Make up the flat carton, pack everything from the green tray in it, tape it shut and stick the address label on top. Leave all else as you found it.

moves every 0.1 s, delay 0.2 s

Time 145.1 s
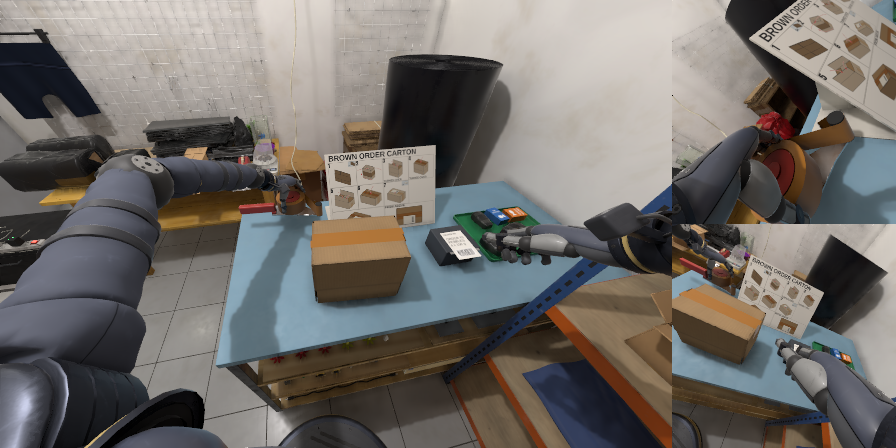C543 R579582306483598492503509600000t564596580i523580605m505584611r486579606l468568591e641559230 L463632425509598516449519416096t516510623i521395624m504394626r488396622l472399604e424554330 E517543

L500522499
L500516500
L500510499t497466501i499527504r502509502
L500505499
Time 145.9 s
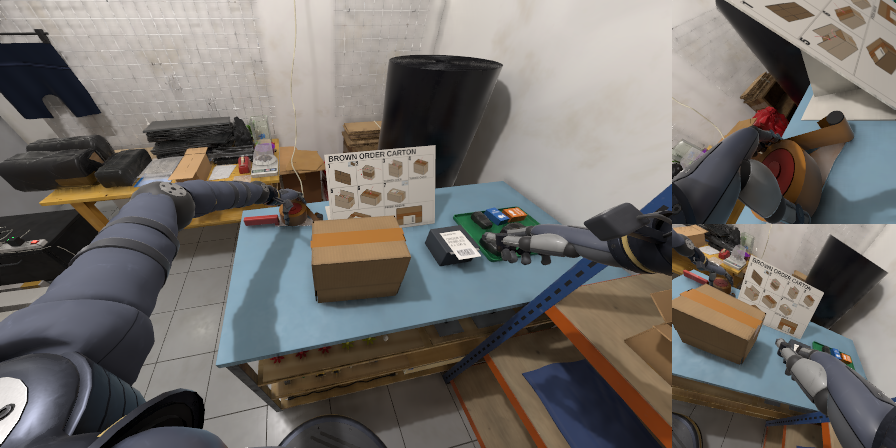C543 R579582306483598492503509600000t564596580i523580605m505584611r486579606l468568591e642559231 L463647425508598516450518415096t516509623i521394624m504393626r488395622l472399604e427566331 E517543

L500500500t497476502i499521504m500516501r502507501
Lt499491502i500506502m500504501r501502500
Lt501500500i500498499m500498499r500498500l500499499
Lt500501500i500497498m500497498r500497499l500498498
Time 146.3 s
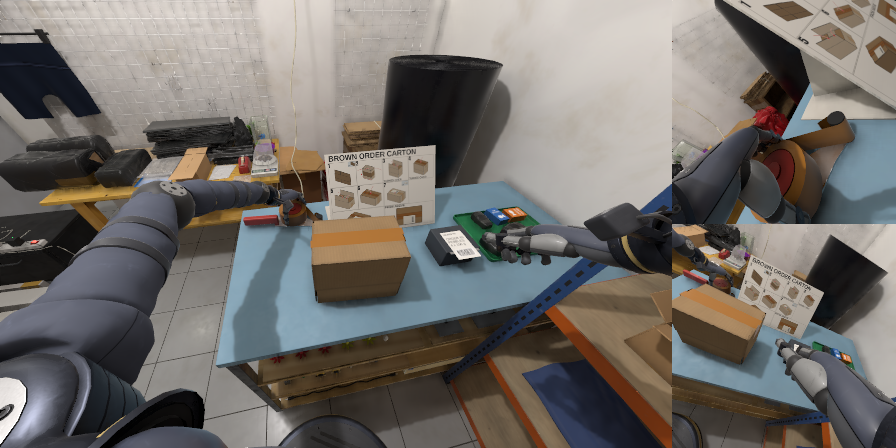C543 R579582306483598492503509600000t564596580i523580605m505584611r486579606l468568591e641559231 L463647425508598516450518415096t516510623i521395624m504394626r488396622l472399604e427566331 E517543

Lt500502500i500497498m500496498r500496498l500496498
Lt500503500i500496498m500496498r500496498l500495497
Lt500511495i500488492m500489493r500488493l500489492
Lt500519488i499482487m500485488r500485490l498483485
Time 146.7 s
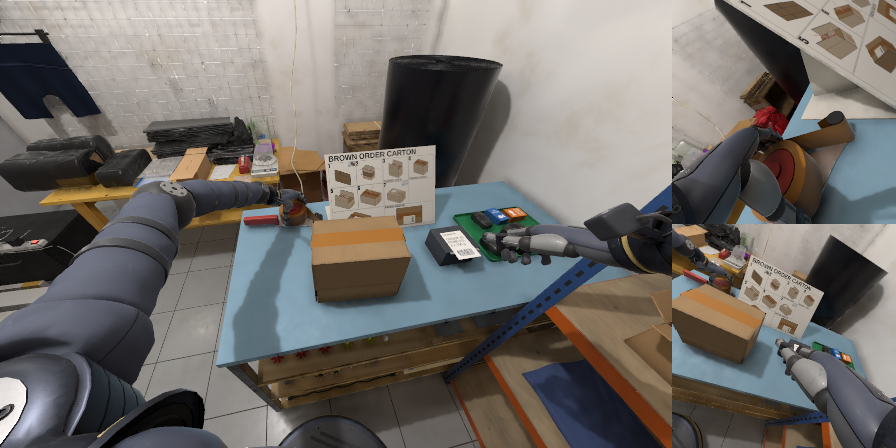C543 R579582306483598492503509600000t564596580i523580605m505584611r486579606l468568591e641559231 L463647425508598516450518415096t516514622i522391622m504389624r488392620l472395602e427566331 E517543

Lt500521484i499486490m500489491r500490493l498485486
Lt500509493i500495497m500495496r500493495l499492493
Lt498500500
Lt499496503
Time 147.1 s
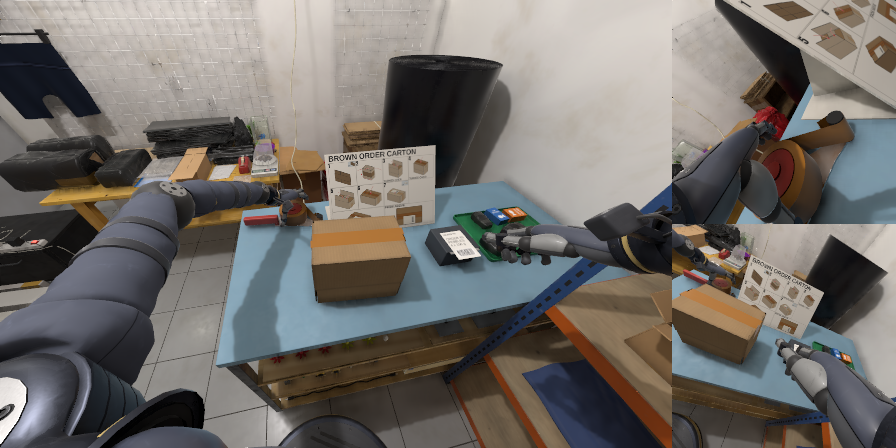C543 R579582306483598492503509600000t564596580i523580605m505584611r486579606l468568591e641559231 L463647425508598517450518415096t516535609i521374610m504375613r488377611l470380589e427566331 E517543

hold
L500499500
L500496500
L500485500
L500473500
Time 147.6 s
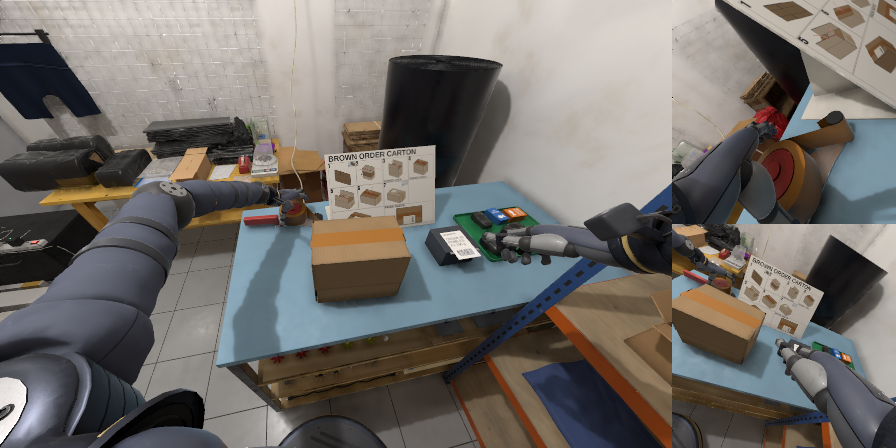C543 R579582306483598492503509600000t564596580i523580605m505584611r486579606l468568591e641559231 L463647425508598517450518415096t515532612i521376612m504375613r488375610l471379589e427566331 E517543

L500467500
L500467499
L500473499
L500481500
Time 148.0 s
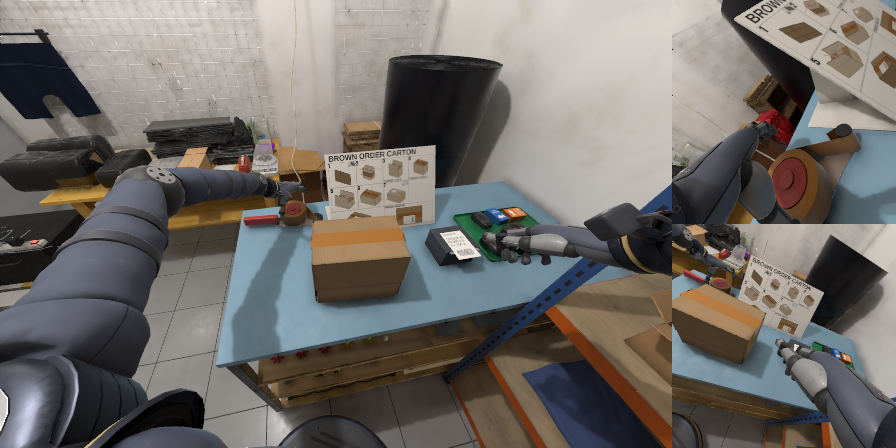C543 R579582306483598492503509600000t564596580i523580605m505584611r486579606l468568591e642559231 L463637426508598517450519415096t515532612i521376612m504375613r488375610l471379589e425557331 E517543

L500491500
L500497500
hold
hold
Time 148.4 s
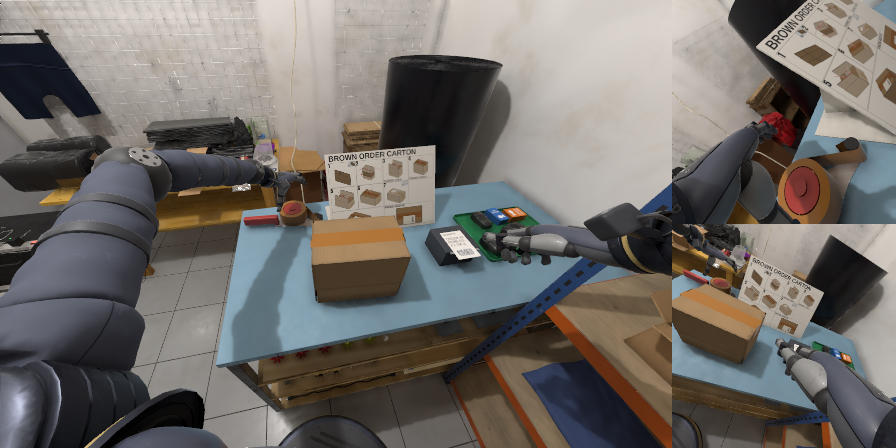C543 R579582306483598492503509600000t564596580i523580605m505584611r486579606l468568591e641559231 L463628425508598517450519415096t515532612i521376612m504375613r488375610l471379589e424550331 E517543

B498500504
L500500500 B493500517
B486500533
R496499499 L495499499 B479499546
L495499498 B475499552
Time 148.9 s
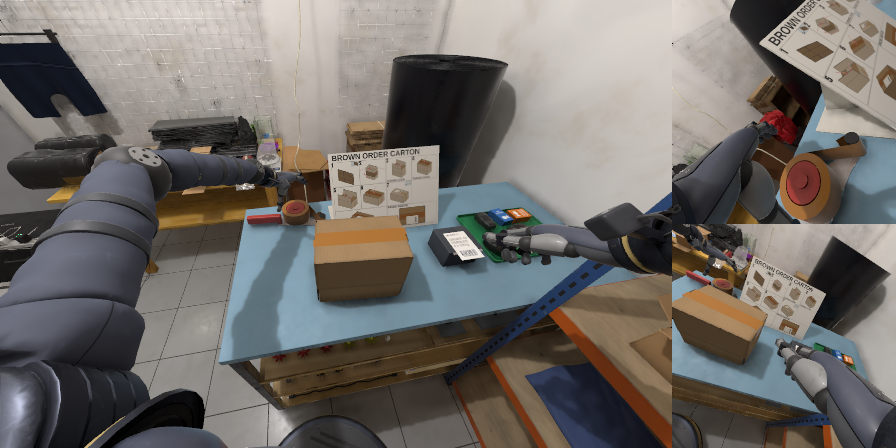C543 R579582306483598492503509600000t564596580i523580605m505584611r486579606l468568591e641559232 L463628425508598516450518415096t515531612i521376612m504375613r488375610l471379589e422550328 E517543

B474499552
B476499549
B480500542
B486500529
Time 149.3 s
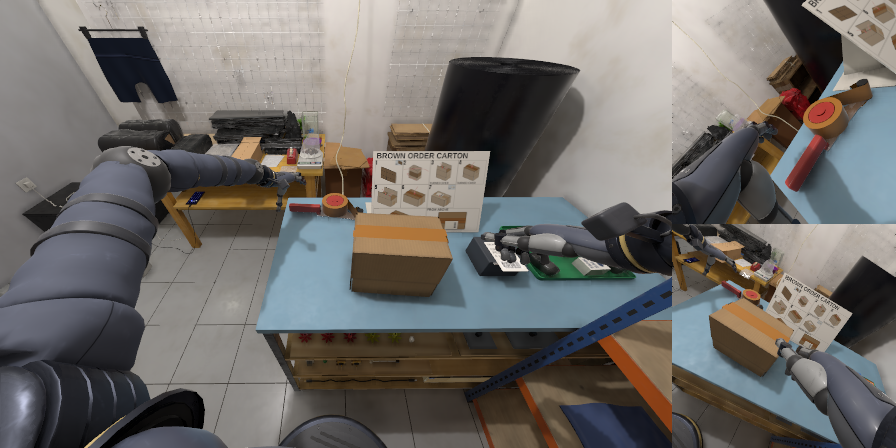C543 R579582306483598492503509600000t564596580i523580605m505584611r486579606l468568591e642559231 L462628425508598517450518415096t515531612i521376612m504375613r488375610l471379589e424550330 E517543

L502501501 B493500514
R502500501 L503501501
hold
R502501500
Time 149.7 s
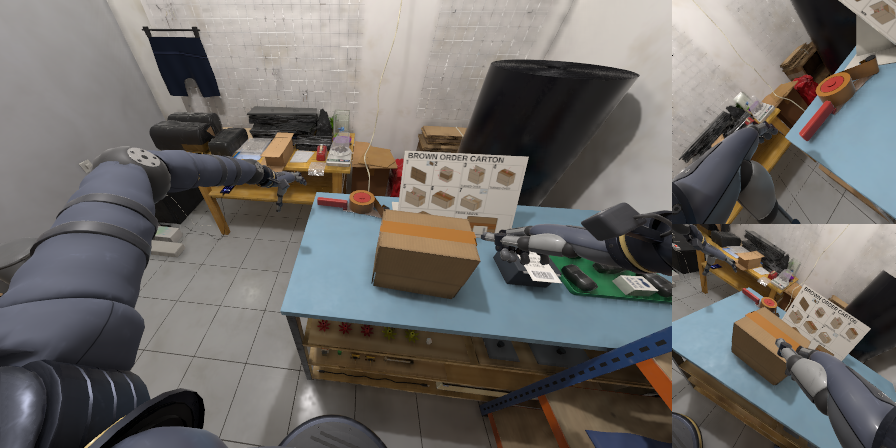C543 R579582306483598492503508600000t564596580i523580605m505584611r486579606l468568591e642559232 L462628426508598517450519415096t515531612i521376612m504375613r488375610l471379589e424550331 E517543

L499499500
hold
hold
hold
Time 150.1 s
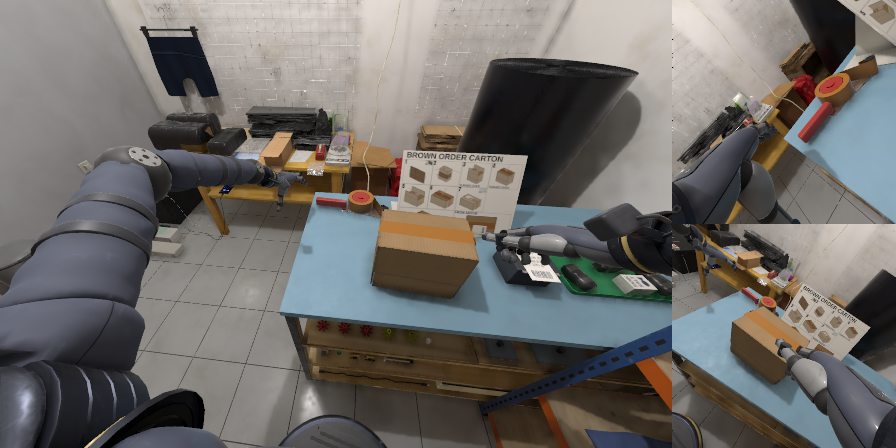C543 R579582306483598492503509600000t564596580i523580605m505584611r486579606l468568591e641559231 L463628425508598517450518415096t515531612i521376612m504375613r488375610l471379589e424550330 E517543

hold
hold
hold
Lt509494504i500498499
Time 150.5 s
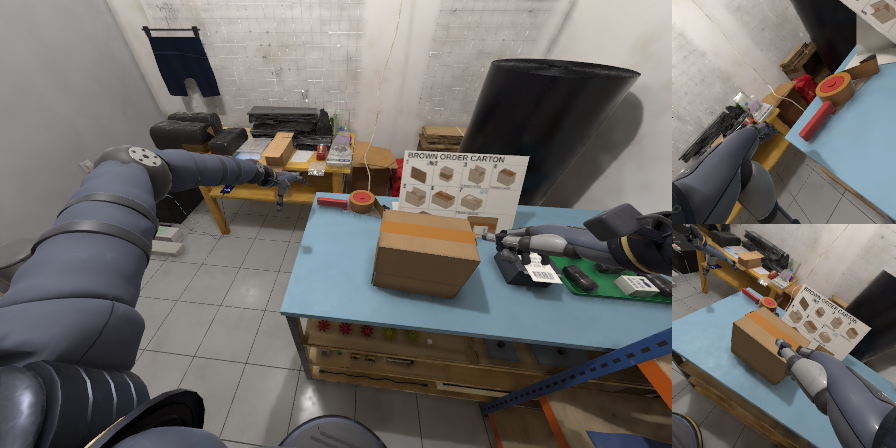C543 R579582306483598492503509600000t564596580i523580605m505584611r486579606l468568591e641559231 L463628425508598517450518415096t515531612i521376612m504375613r488375610l471379589e424550330 E517543

Lt539471508i502493495m500496500r499498499
Lt561440498i503490493m500483496r498492497l497499499
Lt555413477i504486489m500477492r496485492l494498498
Lt518405460i503490491m501481492r496485490l491499498
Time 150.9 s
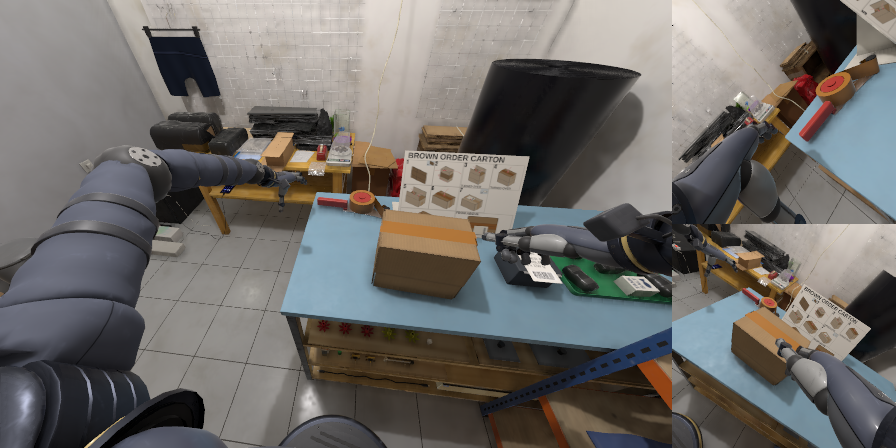C543 R579582306483598492503509600000t564596580i523580605m505584611r486579606l468568591e642559231 L463628425508598517450518415096t529523617i522373610m504374613r488374609l471379589e424550330 E517543

Lt479422463i502493493r497492494l493499498
Lt473457479i501496496m500497497r498496496l496498497
Lt481483493m500498498r499498498l498498497
Lt490496501m500498498
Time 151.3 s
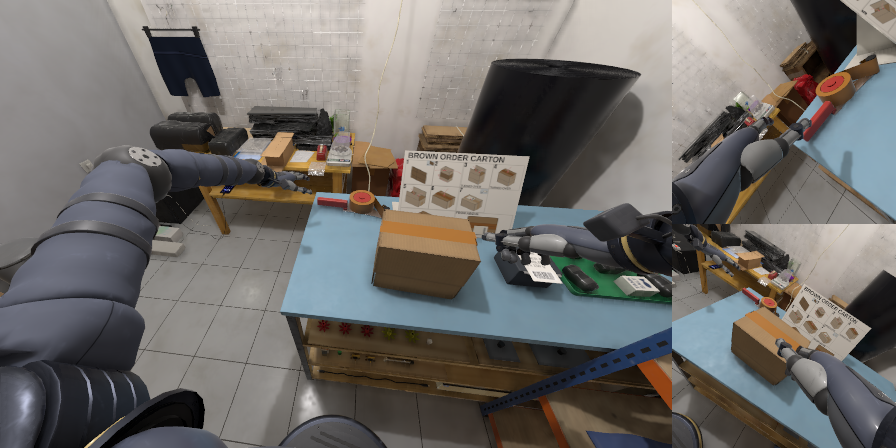C543 R579582306483598492503509600000t564596580i523580605m505584611r486579606l468568591e641559231 L463628425508598517450518415045t578414581i526359599m505349604r483357600l462379588e424550331 E517543

Ri500504503m500502501 Lt495498501r500499499l499499498
Rt498503498i501522508m499514507r500506504l500502501 Lt497499500
Rt495505497i502545503m499539508r499525509l499512506 Ll499498497
Rt494506496i503549494m499552500r497549502l496529508
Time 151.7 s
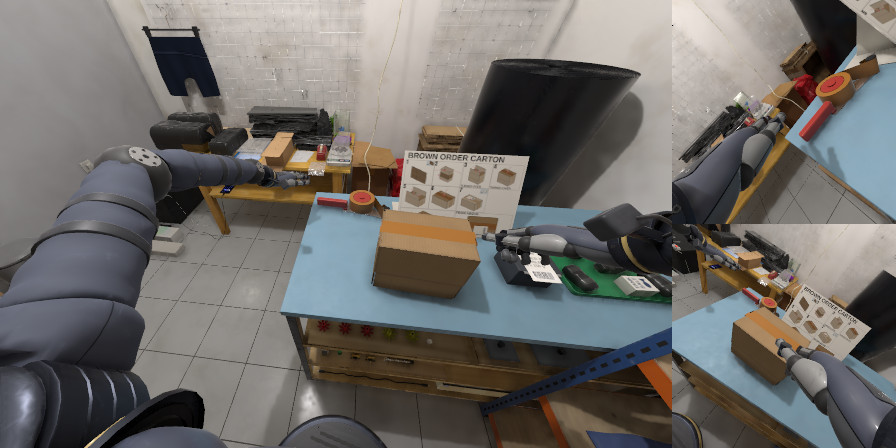C543 R579582306483598492503509600000t564596580i523580605m505584611r486579606l468568591e641559231 L463628425508598517450518415031t557397575i526356597m504347602r482355598l461379588e424550331 E517543

Rt493505497i502536486m500549485r497553490l494542499
Rr498535486l494539488
Ri500507493m500513489r499516488l497521488
Rm500505495r499506494l499509492
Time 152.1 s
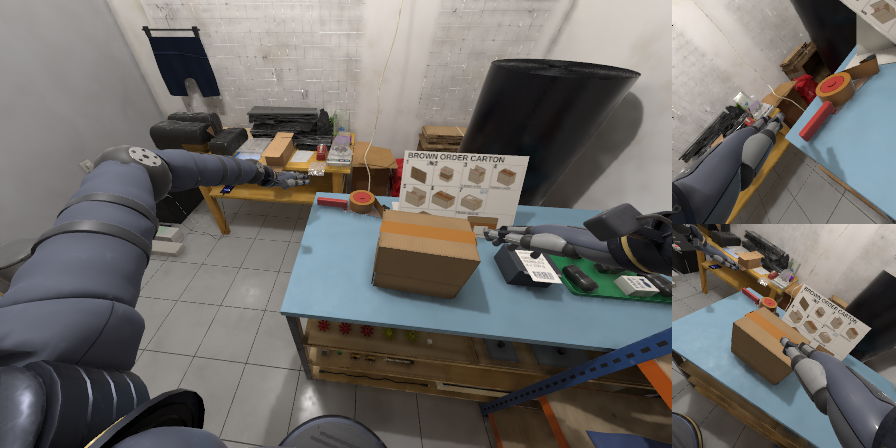C543 R579582306483598492503509600021t558602576i526636604m504640613r484628610l464599599e641559231 L463628425508598517450518415030t555396574i526356597m504347602r482355597l460379588e424550330 E517543

Ri500502498l499503496
R503504501501501505500 L506498489498499495500
R507509502502503511500t500501499 L514496475494498489500
R509512502502504514500 L518493467493497485500
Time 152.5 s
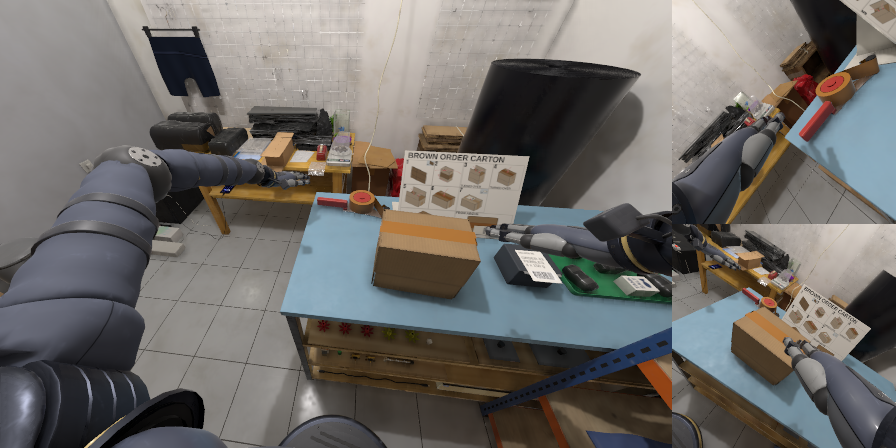C543 R579582306483598492503508600030t555603575i526643597m504653602r482645598l461622586e641559231 L463628425508598517450518415030t556396574i526356597m504347602r482355597l460379588e424550330 E517543

R509512502502504515500 L519493465493497484500
R509512503502504515500t501500500 L519495465492497484500
R509513504502504515500 L519496466492497485500
R509513504502504515500 L518496466492497485500
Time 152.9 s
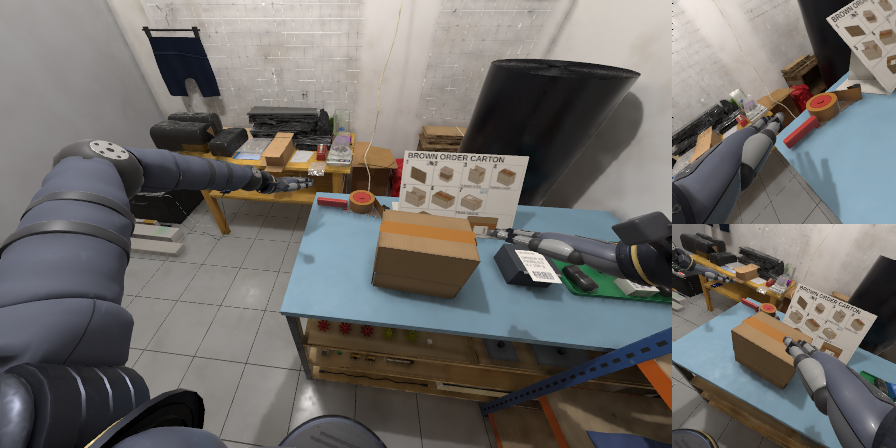C543 R581586307467594495506507600029t556604574i526643597m504653602r482645598l460622585e642561220 L469626414524596510456520412030t556396574i526356597m504347602r482355597l460379588e415546326 E517543

R509513503503504515500t499500500 L519495465492497484500
R509513502503504515500 L519496465492497484500
R508513502502504514500 L519496465492497484500
R508513503502505514500 L519496465491497484500
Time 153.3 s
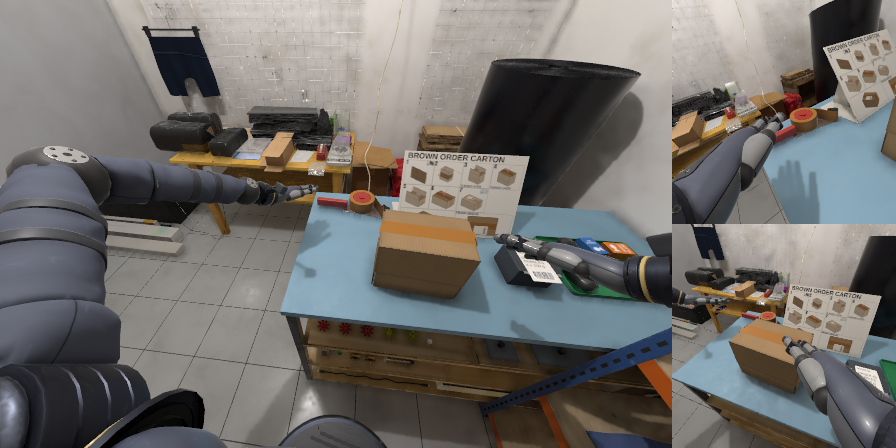C543 R585592309446584501510506599030t557603574i526643597m504653602r482645598l460622585e641561210 L479624398546589501465519408030t556396574i526356597m505347602r482355597l460379588e406546321 E517543

R508513504502504515500t498501500 L519496466492497484500
R509514503502504515500t501500500 L519497466492497484500
R509514503502504515500t501500500 L519497465492497484500
R508513503502504514500t500500501 L519496466492497485500
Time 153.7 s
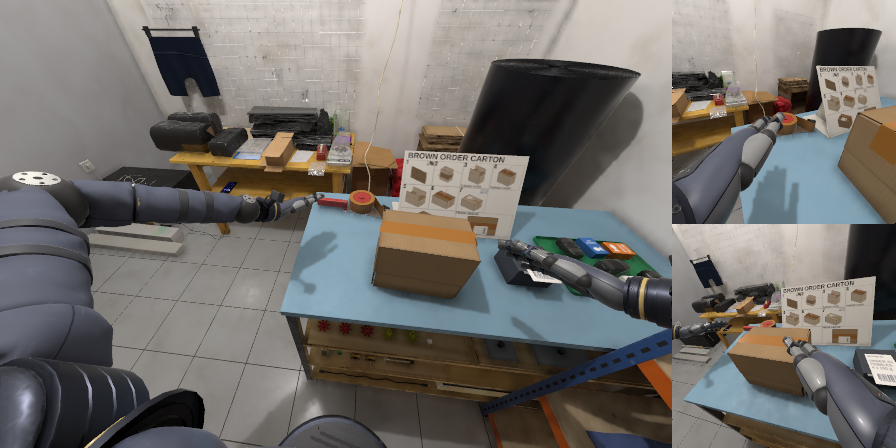C543 R588597310429570507515505599030t556604574i526643597m504653602r482645598l460622585e641560205 L488622383566575493474514404030t556396574i526356597m505347602r482355597l460379588e397554315 E517543

R507512503502504514500t499500500 L518497467493497485500
R507512503502504514500 L518497468493497485500
R506513503502504514500 L517497468493497486500
R505511503502503512500 L516497471494498487500
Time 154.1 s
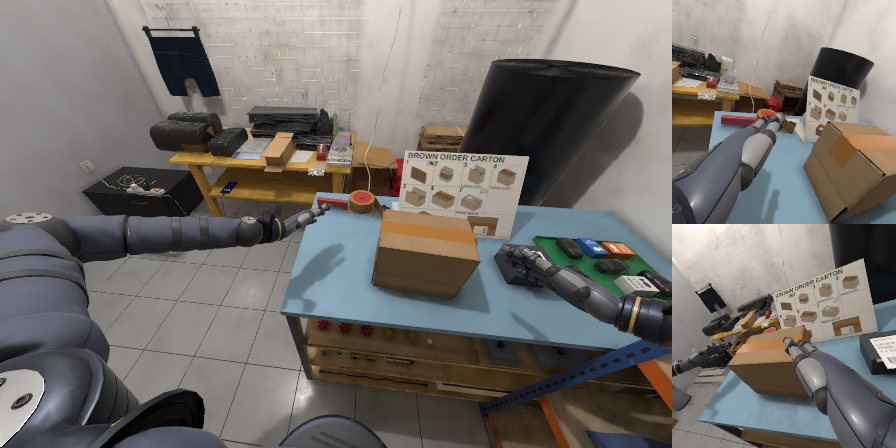C543 R591603312414549515520506598030t556604575i526643597m504653602r482645598l460622585e641561204 L499619365584554489482508402030t556396574i526356597m505347602r482355597l460379588e391568308 E517543

R503507503502502508500e498515502 L512498479495498490500
R502505502501501506500e497520497 L508499487497498493500
R503506500500502506500e496520495 L507499489498499494500
R504505500500502505500e496517495 L508499488497500494500
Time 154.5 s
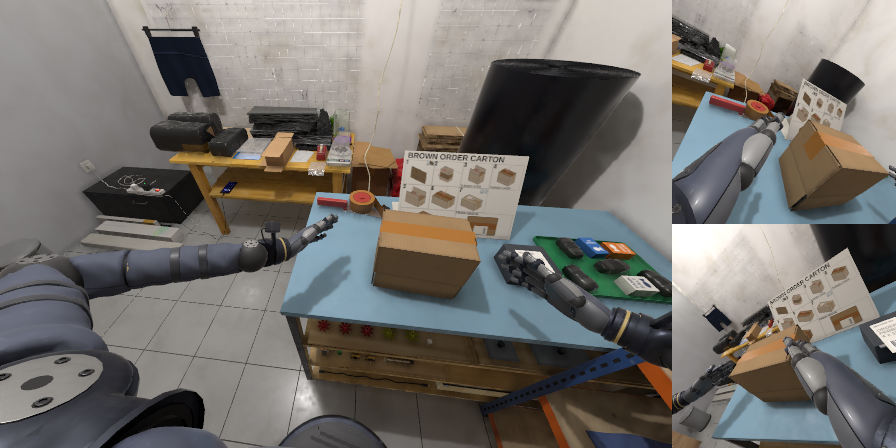C543 R593606314408535520523507597030t556604574i526643597m504653602r482645598l460622585e640566206 L505618354592538488487502401030t556396574i526356597m505347602r482355597l460379588e389581300 E517543

R503504501501502505500e497513498 L508499487497499495500e502518490
R503507501501502507500e496517499 L510499483496498493500e503526484
R505510502502502511500e492529497 L515498473494498488500e507539475
R506513503502503514500e488538497 L519497466493497485500e512550465
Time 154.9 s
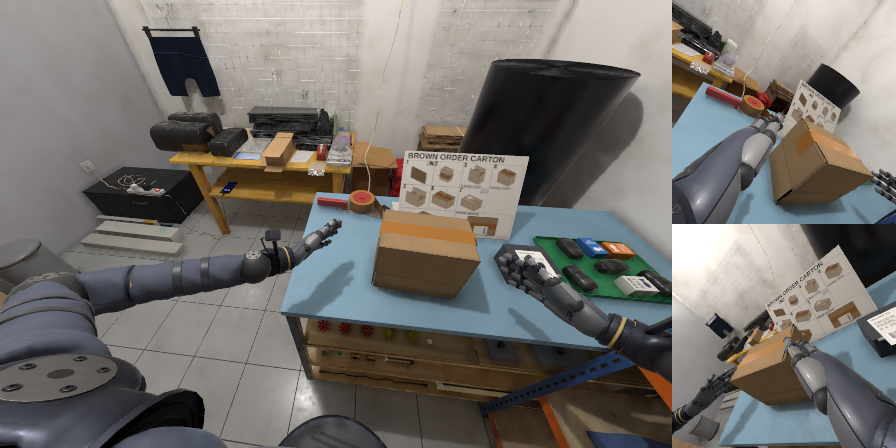C543 R595609314406526523526509596030t556604574i526643597m504653602r482645598l460622585e639574204 L509617348595528489489498401030t556396574i526356597m505347602r482355597l460379588e389589297 E517543

R507514503502504515500e484540497 L521497464493497485500e519554457
R506512502502504512500e486532497 L517498471494497487500
R503506501501502506500e492516498 L508499486
hold
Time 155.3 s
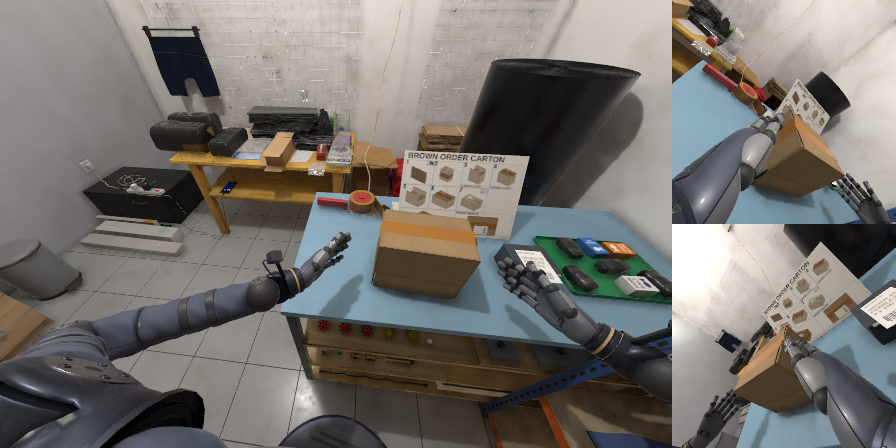C543 R597613316404507527528511595030t556604574i526643597m504653602r482645598l460622585e634588203 L517615334599508491492490401030t556396574i526356597m505347602r482355597l460379588e395609282 E517543

R499500501
hold
hold
R496503508 L509503505
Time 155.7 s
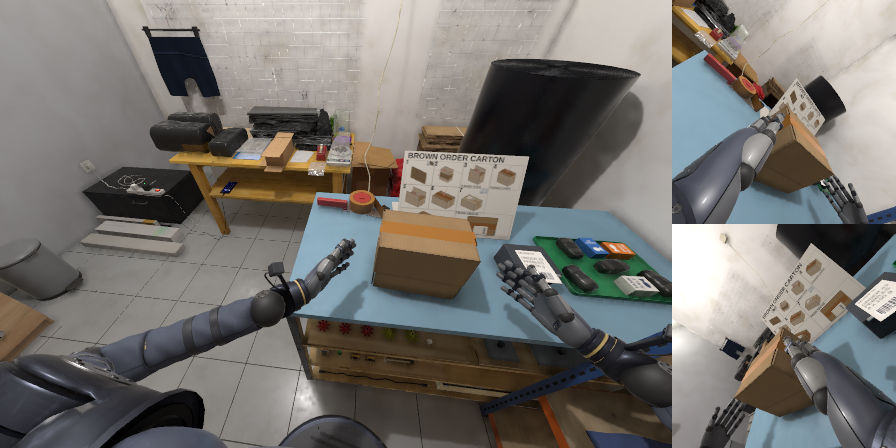C543 R598615316404501529529512595030t556604574i526643597m504653602r482645598l460622585e632593202 L519614331600502493493488401030t556396574i526356597m505347602r482355597l460379588e397614277 E517543

R491507519500499500500e493521516 L519507511500499500500e521516508
R486511530500498500500e486533526 L530512518
R481513535e482535531 L537514521500498500500
R479511529500499500500e482528526 L535510515500498500500
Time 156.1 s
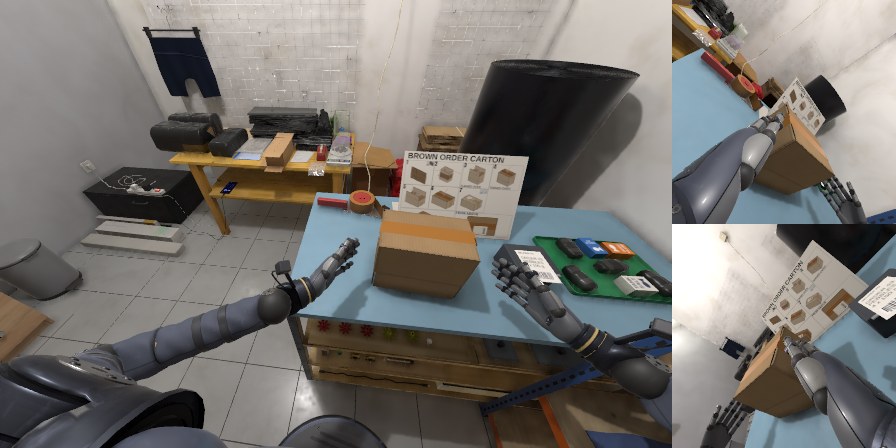C543 R597616319404501529529512595030t556604574i526643597m504653602r482645598l460622585e630597206 L522615333600501493493489401030t556396574i526356597m505347602r482355597l460379588e402617279 E517543

R479507519e486520517 L530506507
R481502509e492511508 L523503501
R484498503499500499500e498503503 L516499498m499500500
R487490501497498500500r501500500e507491502 L511490497496501500500m499504504
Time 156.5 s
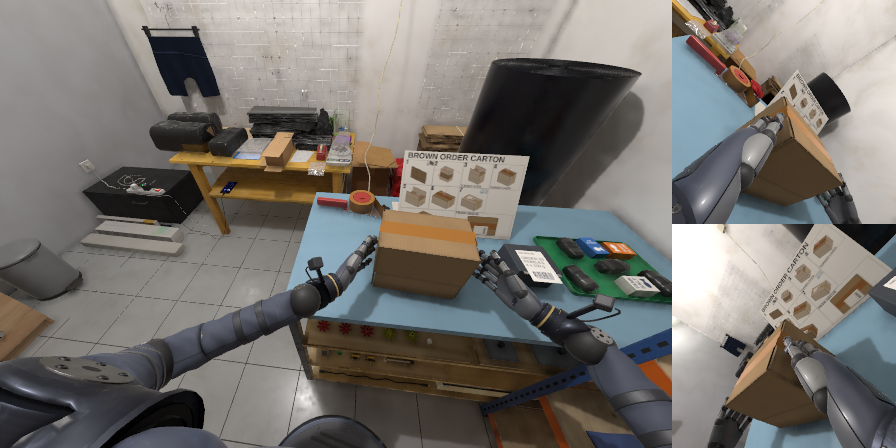C543 R587621332404501526526512596030t556604574i526643597m505654601r482645598l460622585e623610217 L538620340600501495495488401030t556396574i526356597m505346601r482355597l460379588e417625284 E517543

R490480501494497502500m499494508r500499501 L508479498492502500500i500503504m498506507r500503504l500498498
R492472502489496503500i501496505m500492510r500498503 L506471500489504500500i501504505m499506507l500498498
R492469503486496504500r500496504 L506468502486505501500m499505506r501505506l500498497
R493474505484496504500i501495506m500490513r501496505 L506473504484505501500m499506507l500498497
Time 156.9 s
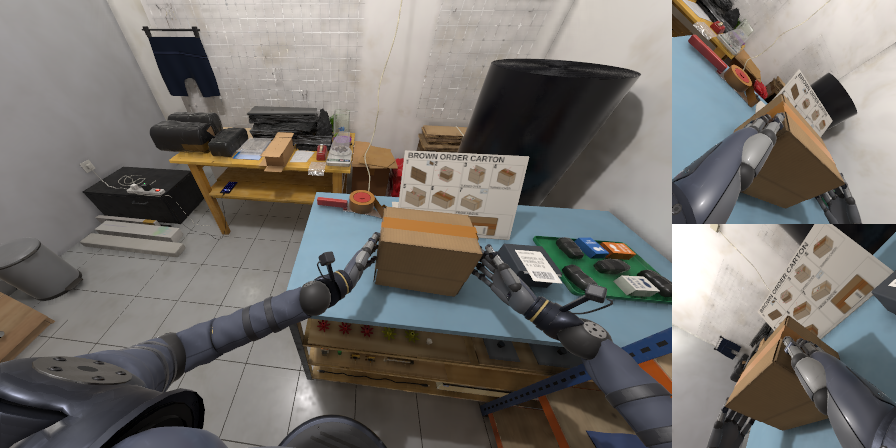C543 R585617334405502530530516594034t556604574i526647593m504659594r482649593l460622585e626606217 L541617341600503499500483401034t556396574i526353593m505342596r482352593l460378587e420624289 E517543

R493480507482495504500i501495506m499490513r501496505 L507479505482505501500i501505506m499506508
R494483507482495505500i501494507m499490513r501494506 L507482505481506501500i501506507m499507508r501506507l500499498e500467535
R494484507482496505500i501494507r501493508 L507482505482506501500m499507509r501507508e500466533
R492484508482496505500i501494507m499489512 L507482506482506501500i501507508m499508510r501507508e503470528
